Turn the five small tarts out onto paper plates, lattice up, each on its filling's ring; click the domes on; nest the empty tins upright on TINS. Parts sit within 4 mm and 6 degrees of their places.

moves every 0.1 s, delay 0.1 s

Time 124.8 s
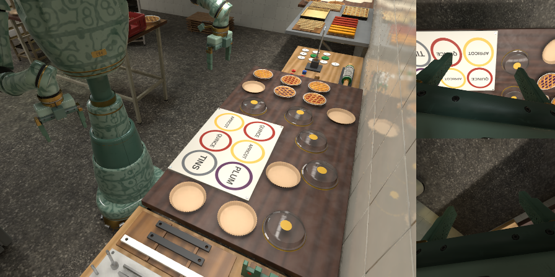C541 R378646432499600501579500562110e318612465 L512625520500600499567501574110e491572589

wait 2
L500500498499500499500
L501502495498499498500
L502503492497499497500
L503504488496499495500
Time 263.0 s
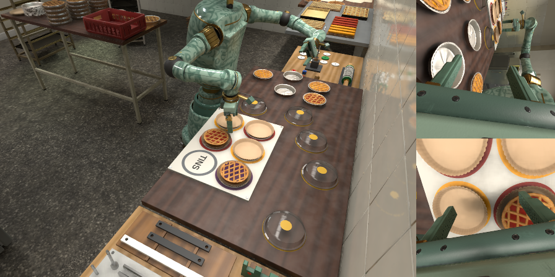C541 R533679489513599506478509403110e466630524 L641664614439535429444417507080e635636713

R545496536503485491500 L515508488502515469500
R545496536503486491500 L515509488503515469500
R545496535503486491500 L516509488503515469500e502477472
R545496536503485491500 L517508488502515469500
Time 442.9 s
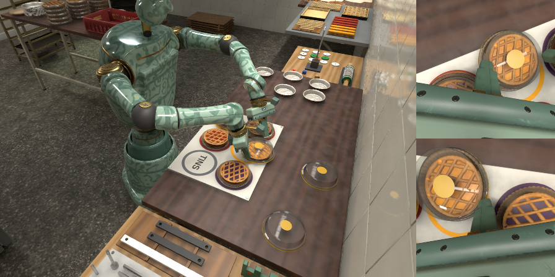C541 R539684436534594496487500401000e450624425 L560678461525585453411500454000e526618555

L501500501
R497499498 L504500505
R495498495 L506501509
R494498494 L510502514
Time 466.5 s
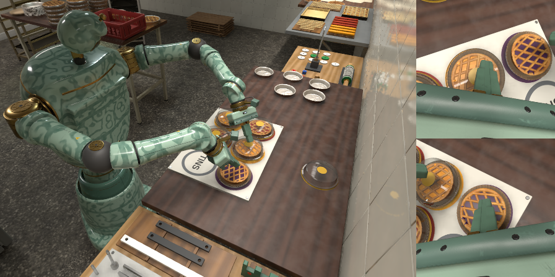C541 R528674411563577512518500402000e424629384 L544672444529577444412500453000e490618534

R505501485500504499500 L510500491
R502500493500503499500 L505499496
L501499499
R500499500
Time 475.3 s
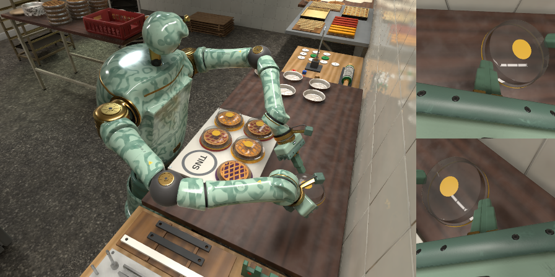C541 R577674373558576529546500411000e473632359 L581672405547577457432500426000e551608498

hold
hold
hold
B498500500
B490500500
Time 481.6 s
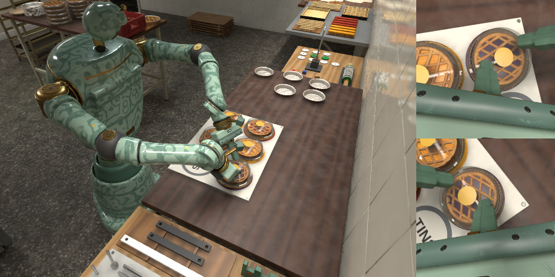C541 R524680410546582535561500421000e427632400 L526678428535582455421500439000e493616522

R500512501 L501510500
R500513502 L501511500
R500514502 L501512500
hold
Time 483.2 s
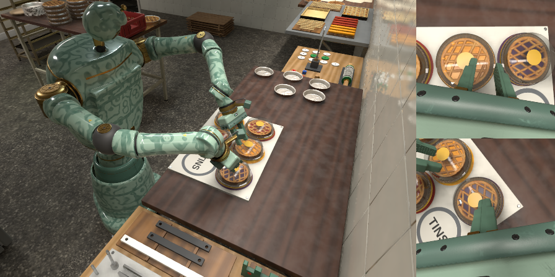C541 R524666410545582535561500420000e427625399 L537672452541583463435498424040e498606541

L524496561501484502500e504494540
L524497560501484503500e501494539
L524496560501484503500
L524497561502485502500
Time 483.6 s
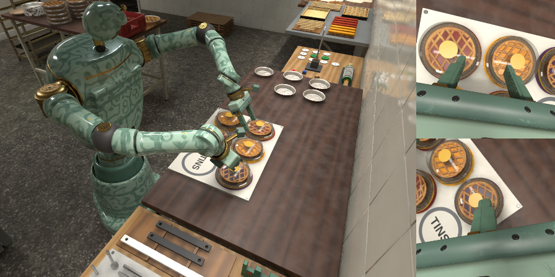C541 R524666410545582535561500420000e427624399 L548670478545585474455497411068e499604558

L524498561502485502500
L524499560501484502500
L523500560501484502500
L523502560501485502500
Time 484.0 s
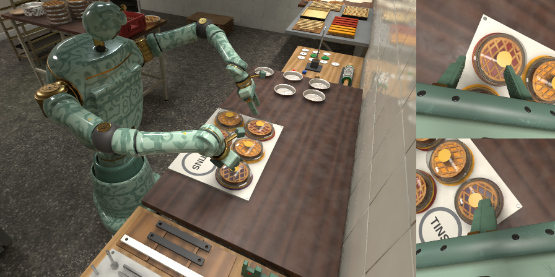C541 R524666410545582535561500420000e427624399 L559670504547587486477497403068e497604573

L523503560501485502500
L523504560501485502500
L523504560501484502500
L522504560501484502500
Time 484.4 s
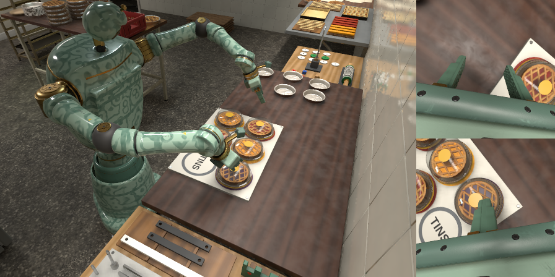C541 R524666410545582535561500420000e427624399 L570672530546589498500498400068e495608583

L521505558501485502500
L520509554501486502500
L518512548501488502500
L514513540501490501500
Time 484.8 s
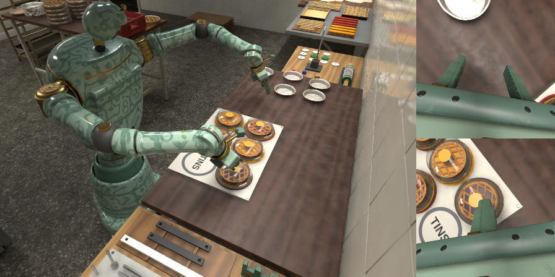C541 R524666410545582535561500420000e427624399 L579675553542590508520499402068e495612586

L511513530501492501500
L507511520501495500500
L504508512501497500500
hold
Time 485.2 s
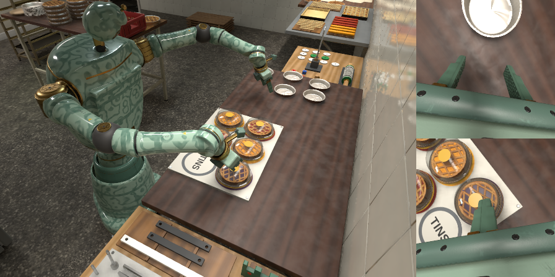C541 R524666410545582535561500420000e427624399 L583680563540591512529500404068e496615585

L500500501
hold
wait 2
B502502500
B505505500
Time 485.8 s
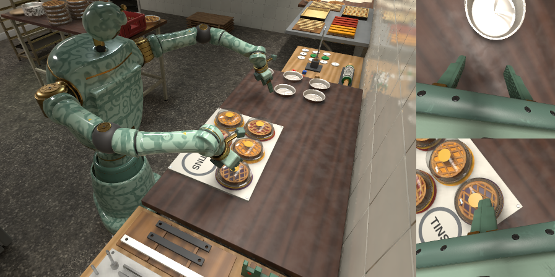C541 R524666410545582535561500420000e427624399 L583681563540591513529500404068e496616585

B508508501
B512511501
B515514501
B516517501
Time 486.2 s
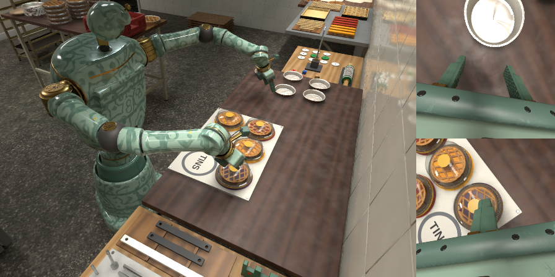C541 R530666412545582535561500421000e434624401 L589680565540591513529500404068e502616587

B517518501
B519518501
B519518502
B518518502
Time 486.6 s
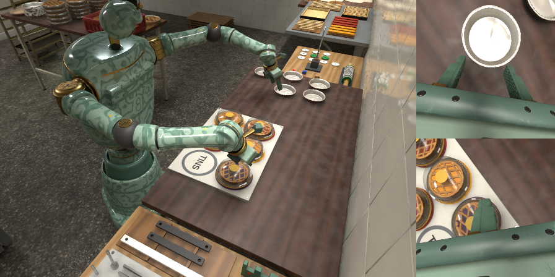C541 R541666416545582535561500421000e445624405 L599681569540591513530500405068e513616591

B517517501
R499498501 B515515501
L499499500 B512512501
B509509500
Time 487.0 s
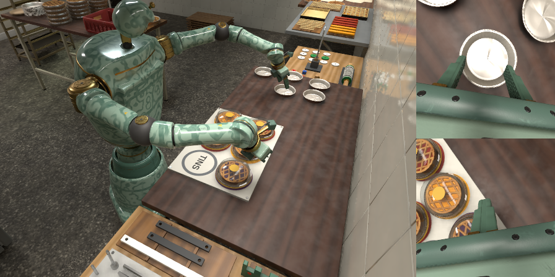C541 R551666419545582535561500421000e455624408 L608681573540591513530500405068e521616594

B506506500
hold
hold
hold
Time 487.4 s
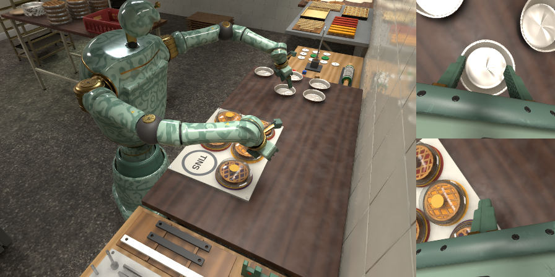C541 R554666420545582535561500421000e457624409 L611681574540591513530500405068e523616595

hold
hold
L500505498
L500511496
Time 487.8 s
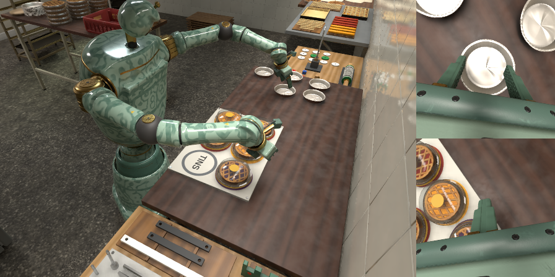C541 R553666420545582535561500421000e457624409 L611681574540591513530500405068e524616595

L501516495
L502519495500500500508
L501515497
L500509499499500499511
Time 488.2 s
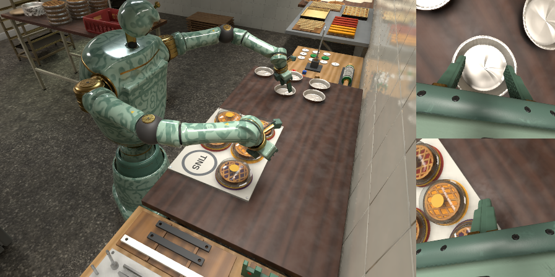C541 R553666420545582535561500421000e457624409 L612688572540591513530501405076e525620592

hold
R498499500
R494499498500502501500 L499499501
R486499495499505503500 L499494501
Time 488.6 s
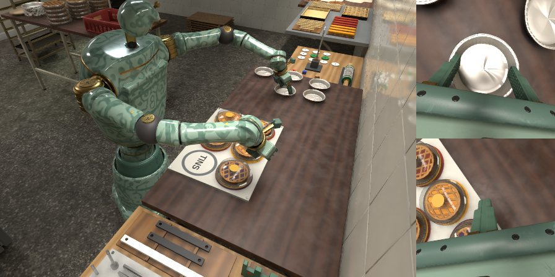C541 R553666420545582535561500421000e455624407 L612689572541590512530499405084e525620593

R474498491499508505500 L499485500
R463497489499512507500 L498477499
R454497486499515508500 L497470498501501500500
R447497484498517510500 L496467496500502501500
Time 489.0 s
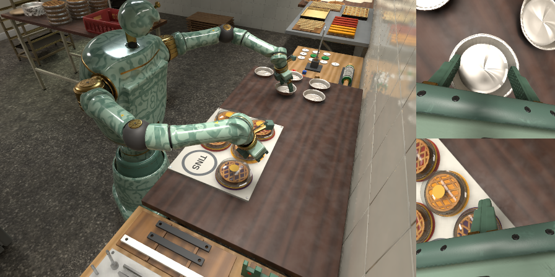C541 R540665416543586527548503413000e442621395 L611683572541590512530500405084e524616594

R444498482498517511500 L491468490500504501500
R444497482499518511500 L485472482500508500500
R444498482499518511500 L476480472500512500500
R443498482498518511500 L469487463500516500500
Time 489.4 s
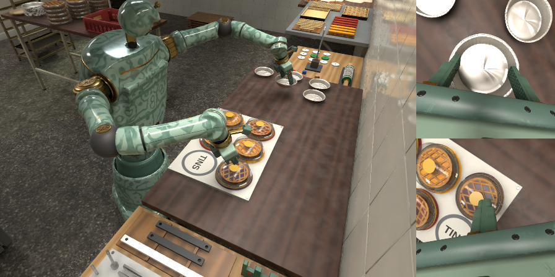C541 R517664409535592514523506403000e424616386 L607670566542591509521500402084e521609598

R443498483498518512500 L464492456500519500500
R444497483498518512500 L460495451500521500500
R445497483498517511500 L458497449499521501500
R446498484498517511500 L457497449499521501500
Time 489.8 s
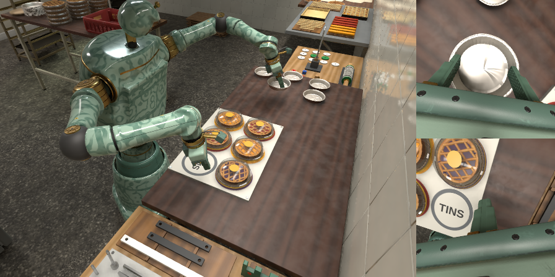C541 R493663402523597503495505400000e408614382 L590667547543590497492501400084e518607602

R453498486499515510500 L457497448500522500500
R461498488499512508500 L457497448500522500500
R472498492499509506500 L457497448499522501500
R482498495499506504500 L457498449499522501500
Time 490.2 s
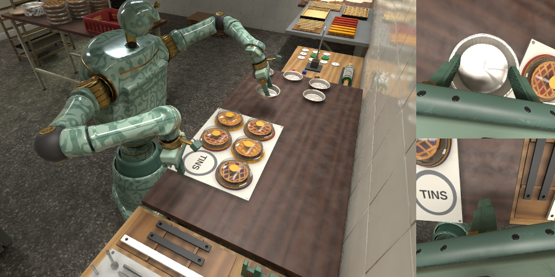C541 R474662396512599498474501403000e397613381 L571665525540590484461501408084e520605599

R492499498 L457498448500522501500
L456499448500522501500
R499500499500500501500 L455500448499522501500e508492470
L455501449499522501500e508494469
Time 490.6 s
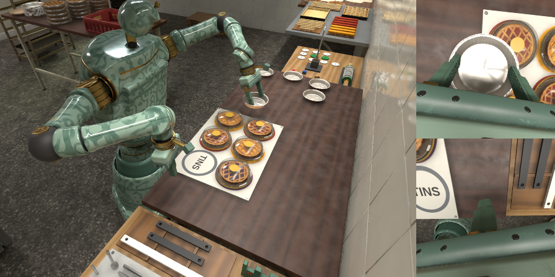C541 R471662395509600497471500404000e396613381 L552665504532591473434501425084e523602588

R500499500 L456502449499522500500e508497464
L456503449499522500500
L455503449499522501500
L454502449500522501500
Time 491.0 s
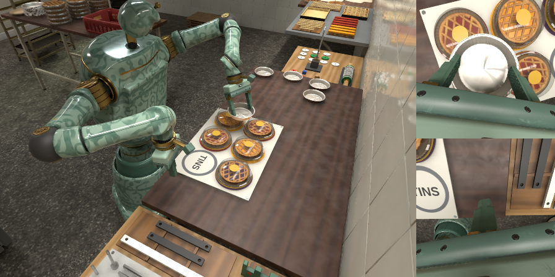C541 R471662395508600497471500404000e396614381 L533666482522591464413501450084e526601571

L455502449500522500500
L455503449499521501500
L455503450499521501500
L455503451499522501500e491505451
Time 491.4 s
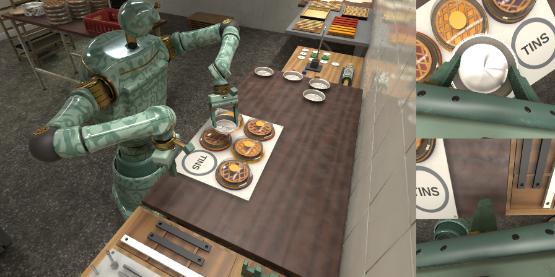C541 R471662395508600497471500404000e396614381 L513667461509591459402500480084e525603550

L459506456499520501500
L465511462499516500500
L474518472499512500500
L482523480499508501500
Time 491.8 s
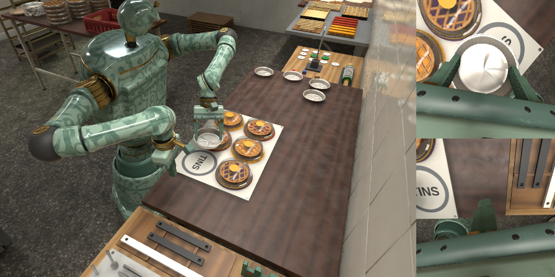C541 R471662395508600497471500404000e396613381 L497671444498591459400501507084e520607533

L490525489499505501500
L495523495
L498517498
L499511499
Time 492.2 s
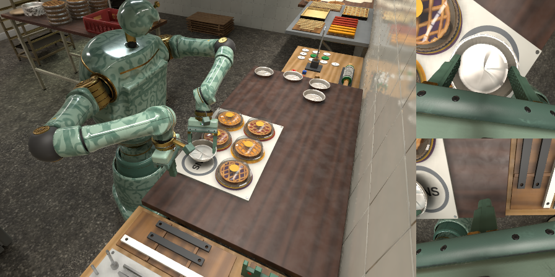C541 R471662395508600497471500404000e396613381 L493681440494591458401500513084e520614529

L499506500
hold
hold
hold
